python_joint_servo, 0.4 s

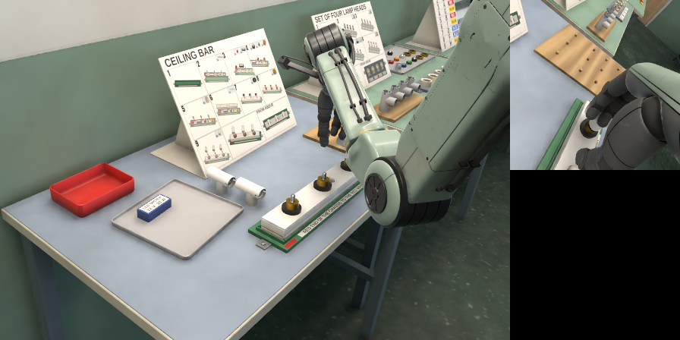R joints 39 16 99 -29 -92 47, 461 -417 143, 0 1 -100, -5 -100 -1, 42, tips 19 25 149, 30 87 150, 8 87 150, -14 48 80. Torso joints 729. Base. Camera 57 527 624, 47 -73 -50, -82 -57 7
arm.servo_j([0.675, 0.275, 1.736, -0.507, -1.600, 0.826])
arm.gripper.move(0.042)
arm.move_thumb(0.019, 0.025, 0.149)
arm.move_index(0.030, 0.087, 0.150)
arm.move_middle(0.008, 0.087, 0.150)
arm.move_ring(-0.014, 0.048, 0.080)
torso.move(0.729)
base.move(0.000, 0.000, 0.000)

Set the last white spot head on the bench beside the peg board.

arm.servo_j([0.802, 0.308, 1.681, -0.459, -1.523, 0.735])
arm.gripper.move(0.043)
arm.move_ring(-0.014, 0.049, 0.079)
